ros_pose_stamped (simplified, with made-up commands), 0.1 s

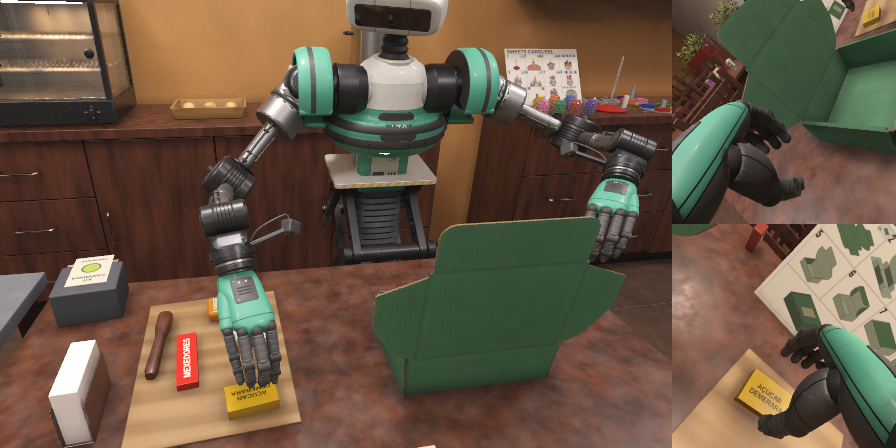R 607 -354 847, 1 1 -100, 97 25 2, 74, tips 15 2 124, 21 91 125, 4 91 125, -13 91 121, -28 93 108. L 528 245 945, 18 -18 -97, -68 69 -25, 42, tips 15 -18 125, 21 -75 125, 4 -75 125, -13 -75 122, -28 -78 109. Base. Camera 1144 -342 1331, -88 17 -44, 18 98 2
right_pose: {position: {x: 0.6074, y: -0.3539, z: 0.8466}, orientation: {x: 0.611, y: 0.792, z: 0.007, w: 0.004}}
right_gripper: {position: 0.0742}
right_thumb: {thumb_x: 0.0149, thumb_y: 0.0021, thumb_z: 0.1242}
right_index: {index_x: 0.0212, index_y: 0.0911, index_z: 0.1254}
right_middle: {middle_x: 0.0036, middle_y: 0.0914, middle_z: 0.1248}
right_ring: {ring_x: -0.0130, ring_y: 0.0912, ring_z: 0.1213}
right_little: {little_x: -0.0276, little_y: 0.0932, little_z: 0.1078}
left_pose: {position: {x: 0.5285, y: 0.2451, z: 0.9445}, orientation: {x: -0.375, y: 0.918, z: -0.117, w: 0.049}}
left_gripper: {position: 0.0417}
left_thumb: {thumb_x: 0.0152, thumb_y: -0.0182, thumb_z: 0.1248}
left_index: {index_x: 0.0210, index_y: -0.0747, index_z: 0.1252}
left_middle: {middle_x: 0.0043, middle_y: -0.0751, middle_z: 0.1255}
left_ring: {ring_x: -0.0129, ring_y: -0.0753, ring_z: 0.1215}
left_little: {little_x: -0.0278, little_y: -0.0781, little_z: 0.1093}
base: {forward: 0.0000, left: 0.0000, turn_left: 0.000}

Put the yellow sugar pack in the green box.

right_pose: {position: {x: 0.6142, y: -0.3641, z: 0.8384}, orientation: {x: 0.638, y: 0.770, z: 0.002, w: -0.002}}
right_gripper: {position: 0.0740}
right_thumb: {thumb_x: 0.0150, thumb_y: 0.0021, thumb_z: 0.1242}
right_index: {index_x: 0.0212, index_y: 0.0907, index_z: 0.1254}
right_middle: {middle_x: 0.0036, middle_y: 0.0907, middle_z: 0.1248}
right_ring: {ring_x: -0.0130, ring_y: 0.0909, ring_z: 0.1213}
right_little: {little_x: -0.0278, little_y: 0.0935, little_z: 0.1079}
left_pose: {position: {x: 0.5294, y: 0.2456, z: 0.9442}, orientation: {x: -0.375, y: 0.918, z: -0.117, w: 0.049}}
left_gripper: {position: 0.0420}
left_thumb: {thumb_x: 0.0151, thumb_y: -0.0183, thumb_z: 0.1248}
left_index: {index_x: 0.0210, index_y: -0.0748, index_z: 0.1252}
left_little: {little_x: -0.0277, little_y: -0.0782, little_z: 0.1093}
